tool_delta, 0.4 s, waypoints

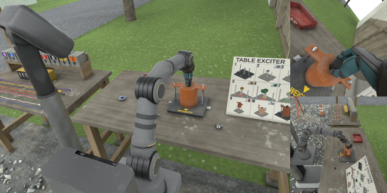R 163 557 955, 0 100 0, 42 0 91, 22, tips 13 20 104, 20 55 105, 6 55 105. Base. Camera 1532, -7 54 84, 99 13 0

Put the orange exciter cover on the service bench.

R499500494500500500483t501516496i499492498m499493498 B500500500
